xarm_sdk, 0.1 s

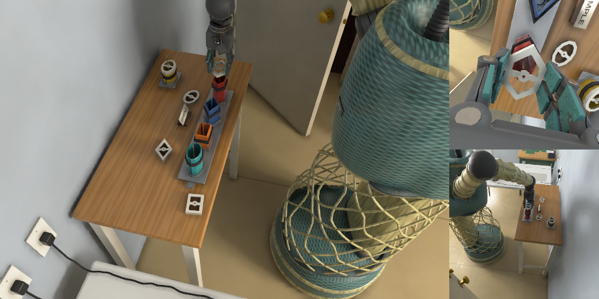R 558 -233 1006, 1 0 -100, 98 -21 1, 49. Base. Camera 539 725 1811, 0 -60 -80, -100 -1 1
arm.set_servo_cartesian([558.4, -232.7, 1006.1, 179.6, 0.0, 77.9])
arm.set_gripper_position(372)
base.move(0.0, 0.0, 0.0)

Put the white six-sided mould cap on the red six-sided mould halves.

arm.set_servo_cartesian([557.4, -234.0, 1003.8, 179.8, 0.2, 77.9])
arm.set_gripper_position(329)
base.move(0.1, 0.0, 0.0)
